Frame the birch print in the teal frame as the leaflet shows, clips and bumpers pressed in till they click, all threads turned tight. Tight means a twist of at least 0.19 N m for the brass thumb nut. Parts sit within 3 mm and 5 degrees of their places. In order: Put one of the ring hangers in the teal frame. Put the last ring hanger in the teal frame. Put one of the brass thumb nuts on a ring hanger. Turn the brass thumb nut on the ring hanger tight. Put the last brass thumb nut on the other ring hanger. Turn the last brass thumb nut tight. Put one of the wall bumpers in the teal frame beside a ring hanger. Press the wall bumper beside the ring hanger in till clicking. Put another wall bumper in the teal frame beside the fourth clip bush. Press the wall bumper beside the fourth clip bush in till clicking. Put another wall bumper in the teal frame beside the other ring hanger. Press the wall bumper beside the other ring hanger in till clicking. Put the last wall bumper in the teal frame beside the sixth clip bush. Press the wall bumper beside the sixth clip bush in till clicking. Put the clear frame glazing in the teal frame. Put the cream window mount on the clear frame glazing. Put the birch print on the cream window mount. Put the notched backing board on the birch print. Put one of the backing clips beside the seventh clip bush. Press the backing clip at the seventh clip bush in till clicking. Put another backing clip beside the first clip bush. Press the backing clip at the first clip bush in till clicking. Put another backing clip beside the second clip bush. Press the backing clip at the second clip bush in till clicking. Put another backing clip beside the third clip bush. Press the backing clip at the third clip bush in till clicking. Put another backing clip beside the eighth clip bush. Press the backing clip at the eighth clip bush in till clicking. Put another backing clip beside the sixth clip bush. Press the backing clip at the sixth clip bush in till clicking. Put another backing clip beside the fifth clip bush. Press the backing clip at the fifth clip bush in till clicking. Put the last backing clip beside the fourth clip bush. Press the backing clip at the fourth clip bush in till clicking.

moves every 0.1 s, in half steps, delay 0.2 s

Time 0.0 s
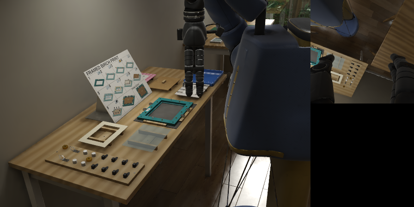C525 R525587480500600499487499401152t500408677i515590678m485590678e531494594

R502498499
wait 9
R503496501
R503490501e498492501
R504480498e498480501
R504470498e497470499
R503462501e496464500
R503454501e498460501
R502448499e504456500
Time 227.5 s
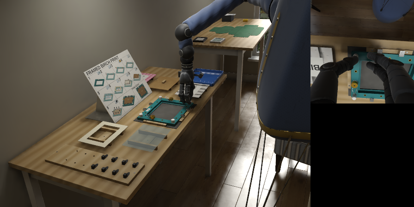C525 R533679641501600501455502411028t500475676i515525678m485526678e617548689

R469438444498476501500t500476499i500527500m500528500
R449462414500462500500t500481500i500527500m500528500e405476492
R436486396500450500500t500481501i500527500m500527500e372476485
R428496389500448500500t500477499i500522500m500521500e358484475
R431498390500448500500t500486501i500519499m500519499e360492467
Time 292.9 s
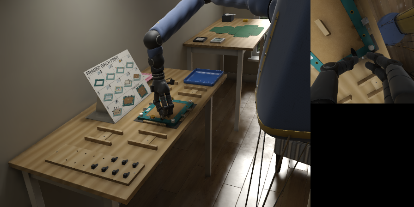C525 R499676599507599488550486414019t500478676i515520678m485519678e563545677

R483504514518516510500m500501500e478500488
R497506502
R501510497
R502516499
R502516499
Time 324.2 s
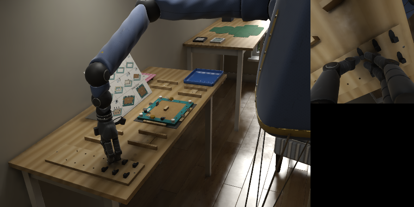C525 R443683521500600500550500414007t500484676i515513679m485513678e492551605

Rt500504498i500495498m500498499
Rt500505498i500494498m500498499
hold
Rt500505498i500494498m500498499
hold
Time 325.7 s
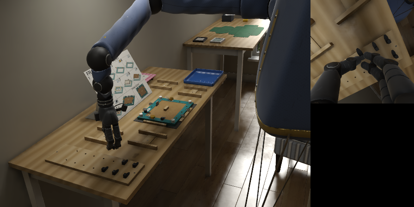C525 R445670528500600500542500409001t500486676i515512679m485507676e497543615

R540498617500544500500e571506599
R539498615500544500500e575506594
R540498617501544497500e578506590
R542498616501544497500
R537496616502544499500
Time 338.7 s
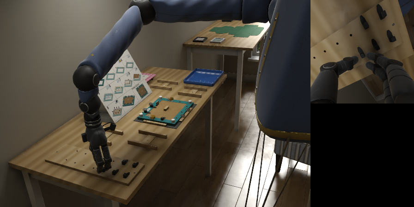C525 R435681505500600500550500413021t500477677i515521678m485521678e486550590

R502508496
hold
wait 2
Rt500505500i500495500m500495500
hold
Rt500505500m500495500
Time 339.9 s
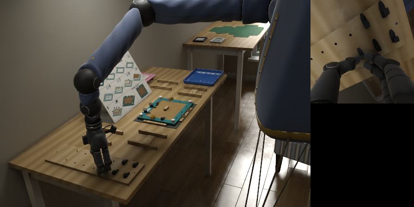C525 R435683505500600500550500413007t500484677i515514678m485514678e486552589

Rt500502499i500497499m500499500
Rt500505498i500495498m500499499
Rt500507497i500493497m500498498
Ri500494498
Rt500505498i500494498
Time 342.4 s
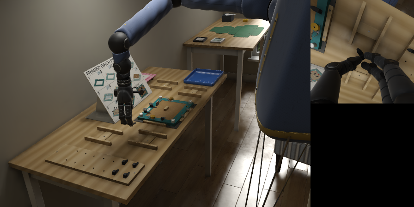C525 R460669573499600500483500401001t500487676i515513678m485507676e522543648

R548500619502534499500e597508573
R545494621502534499500e597506566
R544496619502536499500e595502558
R546498618502536499500e597506554
R544496619502536499500e595506548
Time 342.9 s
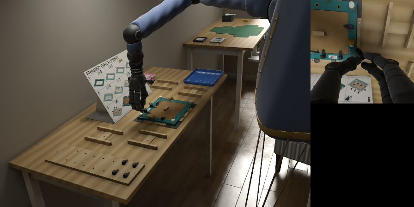C525 R472668607500600500452499412001t500487676i515513678m485507676e548544669

R545498621502536499500e595502543
R544498619500536500500e593502537
R543502615500534500500e587506532
R543510610502532499500e576514525
R534522590503528501500e556516516
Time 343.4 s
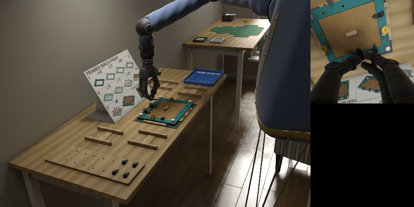C525 R484669641500600499425499434001t500487676i515513678m485507676e574544681

R524540556503518501500e529520508
R513540527502508499500
R503528508
R499512498
hold
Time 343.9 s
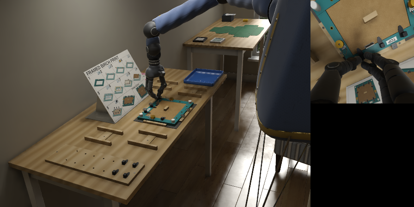C525 R491677659500600499414500448001t500487676i515513678m485507676e587548685

hold
hold
hold
hold
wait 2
R501496494
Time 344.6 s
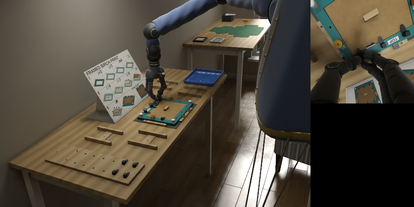C525 R491679659500600500414500448001t500487676i515513678m485507676e586549685

hold
R501496497
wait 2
R502500499
R502504499501502502500
R502504499
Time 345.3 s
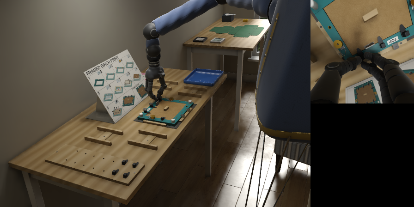C525 R491679658500600500414500448001t500487676i515513678m485507676e586549685

R502502499
R501502497502500499500
R501502497
R501502497500500500500
R502502499
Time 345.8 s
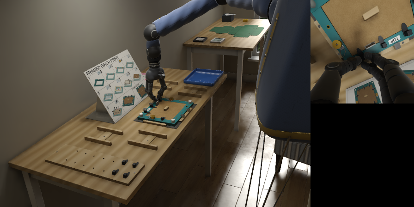C525 R491680659500600500414500449001t500487676i515513678m485507676e586550685

R503502498
R502502496
R501500497
R501500497
hold
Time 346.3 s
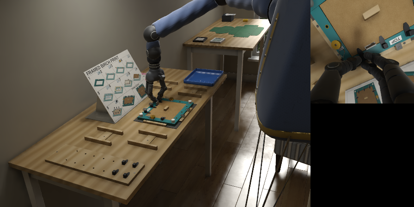C525 R491682659500600500414500449001t500487676i515513678m485507676e586550685

R501496497
hold
hold
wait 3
Rt500498499i500499500
Ri500499500
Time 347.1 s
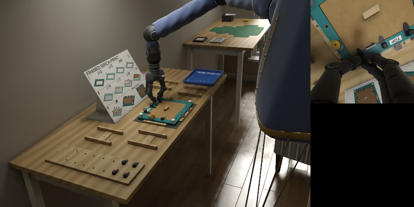C525 R491682659500600500414500449001t500487676i515513678m485507676e585550685

Rt500498499i500499500
Rt500497500
Rt500497500
Rt500496500
Ri500500499
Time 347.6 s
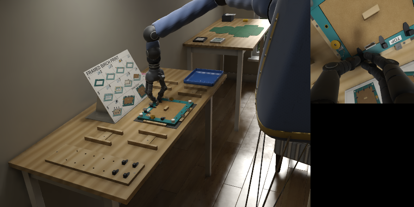C525 R491682659500600500414500449004t500483676i515513678m485507676e585550685

Rt500499501i500500499
hold
hold
Rt500501500i500500501
R503496498
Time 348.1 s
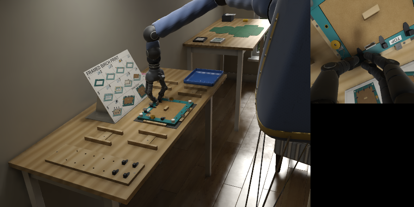C525 R491682659500600500414500449008t500480676i515513677m485507676e585550685

Ri500499500
hold
R502498499
hold
hold
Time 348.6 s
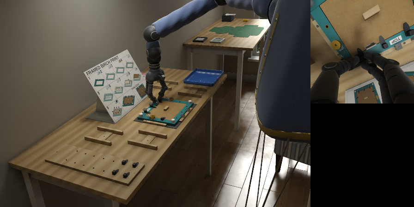C525 R491682659500600500414500449007t500480677i515514678m485507676e586550685

R503488498i500499500
R503478498
R500474496499500503500t500499500i500501500m500501500
R496476491498500504500t500495500i500507500m500510501
R490482480492500513500t500498500m500512501
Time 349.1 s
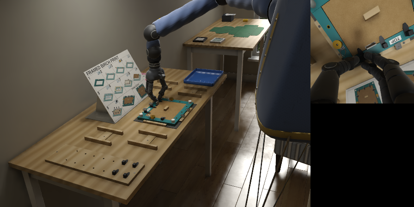C525 R491680659500600500414500449007t500481677i515513678m485507676e587550685

R484490475487500520500m500510501
R489494483491500515500
R496494491495500508500m500503501
hold
R501498497
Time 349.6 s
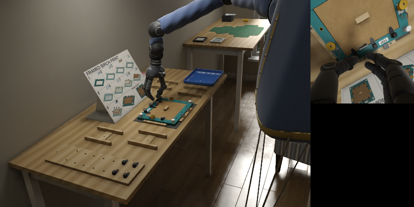C525 R488677655489599494415487449019t500478676i515520678m485518677e594550687

hold
R502500499
R503504498
R502506496
R501506497
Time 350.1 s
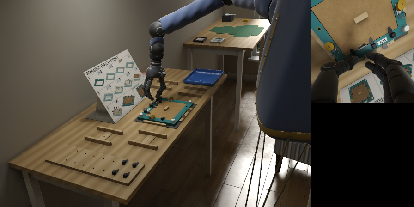C525 R488677655488599493415486450019t500478677i515520678m485520678e595551687

R501510497
R501512497
R501514497t500498501
R500518496
R500520496t500497503
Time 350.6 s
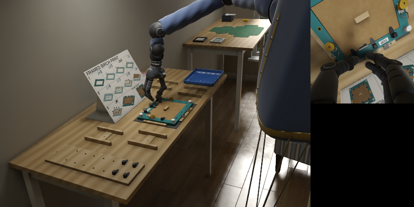C525 R488678655489599493415487450017t500480675i515520678m485520678e594551687

R500520496t500497503
Rt500496504
hold
Rt500494504
hold
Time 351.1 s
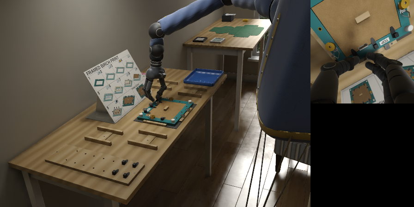C525 R488678655489599494415488450017t500481675i515520678m485520678e593551687

Rt500493504i500501500m500501500
R500510496t500492504
R497494492498498504500
R496472479499494503500t500492503e506486501
R495452458500488504500
R486456423502478503500t500501499
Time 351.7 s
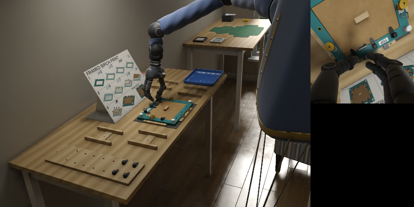C525 R487677655489599494415488449021t500477678i515521678m485521678e593551686

R481476393504468500500t500504498
R474492379506462498500t500505498e415494479
R472498375506460498500e406490473
R472500375504460500500e405498466
R472498375504460500500e400500460
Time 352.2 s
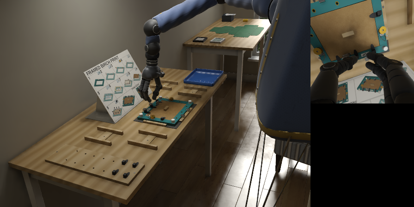C525 R483670633490599494429489430023t500476678i515521678m485521678e581548684

R473496374504460500500e401498457
R472494373504462500500e394496447
R473498374503462498500e395500441
R473500374503460498500e395500434
R472498375503460498500
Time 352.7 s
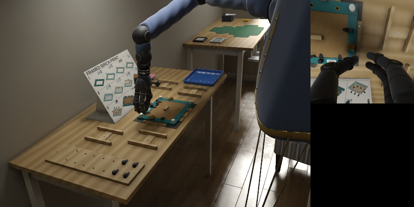C525 R474670599493600496460494409021t500477677i515521678m485521678e553546672

R472496375503460498500
R475500376503462498500e406502418
R472496375503462501500e408498409
R473496374502460499500e413500406
R473496374502460499500e417498401
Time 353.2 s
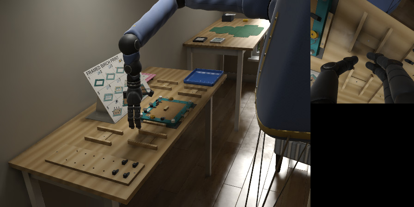C525 R466671565496600498496498400021t500477677i515521678m485521678e524545650

R473502374503462498500e420506395
R473508377502462496500e427508395
R473520384501464497500e437518395
R477532398500468500500
R489532431500478500500
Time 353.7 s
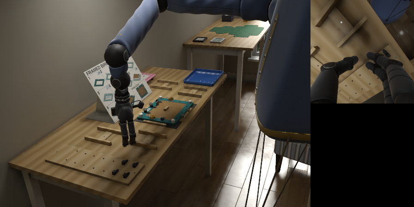C525 R458672531499600500533500406021t500477677i515521678m485521678e500545621

R494518466500488500500
R500508488
R502500496
hold
hold
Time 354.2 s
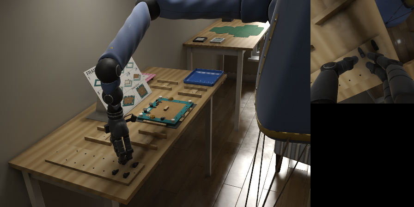C525 R455678516501600500550500413021t500477677i515521678m485521678e492549606

hold
R501498497
hold
R501500497
hold
R502498499
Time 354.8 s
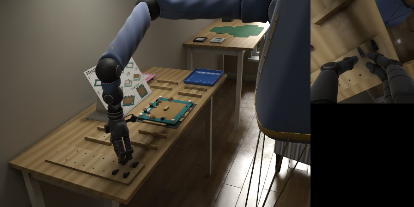C525 R454678515500600500549500413021t500477677i515521678m485521678e492549606

hold
hold
R501508497
R500516496500498500500
R501518497e496512498
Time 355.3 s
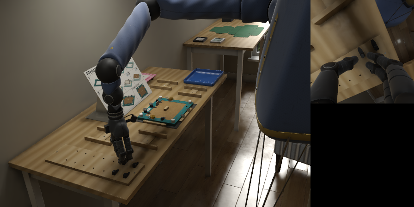C525 R454679516500600500549500413021t500477677i515521678m485521678e492550606

R499514498e496508498
R501510497e496508498
R501504497
R501502497
hold
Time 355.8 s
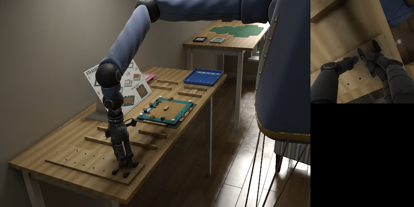C525 R454683515500600500550500414021t500477677i515521678m485521678e492552605

hold
Rt500506500i500494500m500495500
hold
R502500496500498500500t500506500i500494500m500495500
Rt500506500i500494500m500495500
R503500498t500506500i500494500m500495500
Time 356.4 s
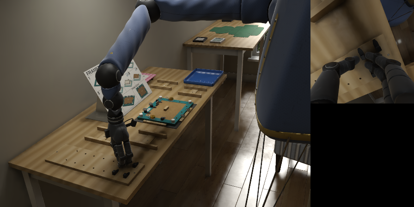C525 R454683515500600500550500414012t500482677i515516678m485517678e492552605

Rt500506500i500494500m500495500
Rt500501499i500499499m500495500
Rm500495500
Rt500505498i500494498m500499499
Rt500509497i500492497m500498498
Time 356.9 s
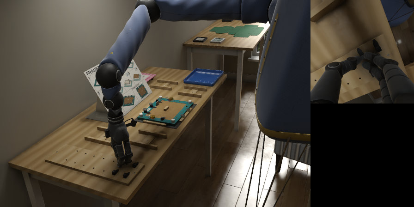C525 R454683515500600500551500414004t500486677i515514679m485510678e492552605

hold
hold
R503496498
R503490498t500506498
R501482497
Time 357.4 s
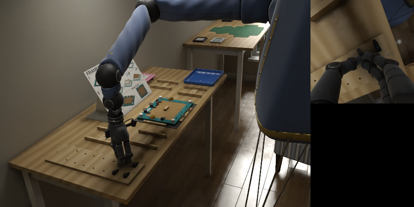C525 R454683515500600500551500414000t500488677i515514679m485507676e492552605

R501476497
R505460504500504500500
R510436515500512500500
R522436541500528500500
R538458573500548500500e542482580
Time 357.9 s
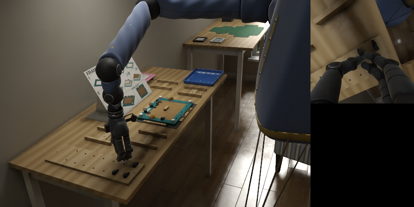C525 R455676516500600500549500413000t500488677i515514679m485507676e493549607

R550480596500562500500e556496597
R555492607502570499500e565508603
R556500609501572497500e569488599
R558498608501572497500e572472594
R558496608502572499500e581486595
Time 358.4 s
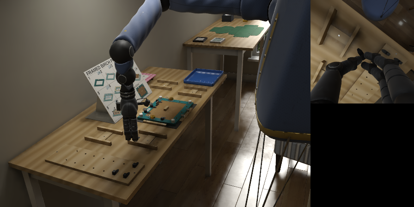C525 R466669540499600500499500400000t500488677i515514679m485507676e505544629

R559500610502572499500e590510594
R557498611502574499500e596510593
R557498611501574497500e602512589
R556496609502572499500e605510582
R558500608502572499500e612512578
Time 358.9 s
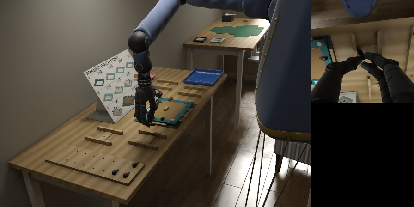C525 R482668571499600500435499424000t500488677i515514679m485507676e529542655

R555496607502572499500e615506571
R558500608502572499500e622514567
R557494611502572499500e627510561
R559498610502572499500e627506553
R556498609502574499500i500491497e628508546
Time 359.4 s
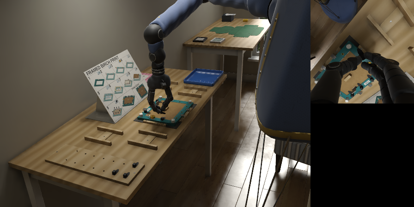C525 R497669602500600500401500484000t500488677i515514679m485507676e560544675

R553496608502574499500e624510537
R556498609502572499500e625508531
R556496609502572499500
R554502606502570499500
R551514598502564499500
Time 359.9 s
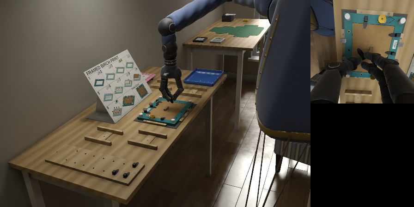C525 R513668633500600499414500551000t500488677i515514679m485507676e595546687

R541526578503552501500
R526540548503532501500
R511538521503516501500
R503526505
R502512499
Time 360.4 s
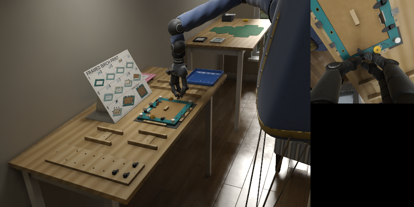C525 R524676654500600500446500584000t500488677i515514679m485507676e617550689

hold
R502498496
hold
hold
hold
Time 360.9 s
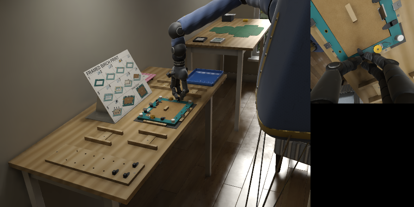C525 R524679654500600501448499585000t500488677i515514679m485507676e617551689

hold
R501496494t500505498i500490496
hold
R501496497
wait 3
R502498496
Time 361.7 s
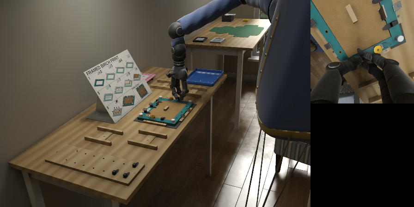C525 R524679654500600501447499585000t500488677i515514679m485507676e617551689

R504500495499500498500
R505502497
R503502498
R501502497
R501502497
R501502497
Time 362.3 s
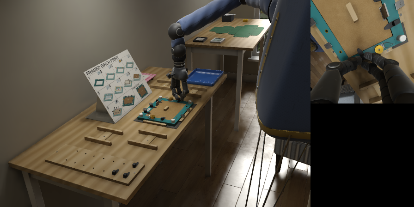C525 R524680654501600500447500585000t500488677i515514679m485507676e616551689

R502504499
R502504499
R502502496
R502500496
hold
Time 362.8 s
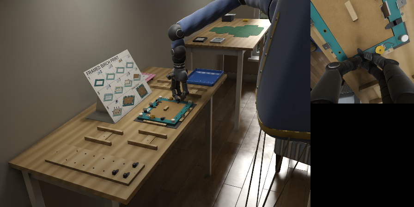C525 R524682654501600500447500585000t500488677i515514679m485507676e616552689

hold
Rt500498499i500499500
Ri500499500
Rt500498499i500499500
R501498497t500497499
Rt500497500
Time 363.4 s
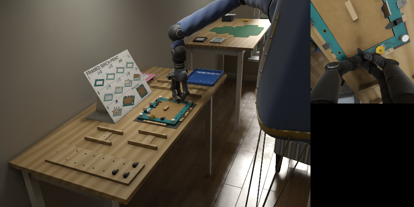C525 R524682654500600500447500585002t500486676i515514679m485507676e616552689

Rt500496500
Rt500498501i500499500
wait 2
R502490496t500497500i500507499m500513502
R501480497i500509499
R500474500501500502500
R497472502505500504500i500502500m500504500
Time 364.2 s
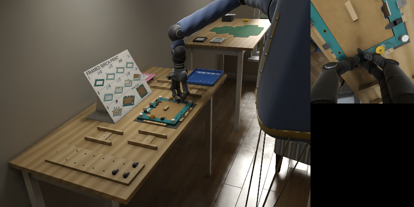C525 R524681654501600500447500585009t500481677i515515679m485510677e616552689

R485480510514500510500
R475488516520500513500
R482494512515500509500
hold
R501498497
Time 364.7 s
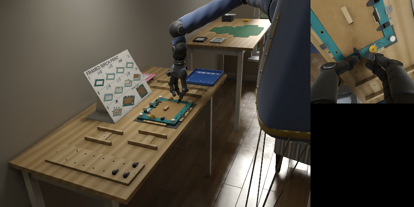C525 R521677657494599509448490585019t500478676i515521678m485520678e617551689

hold
hold
hold
R501500497
R502502499502500499500
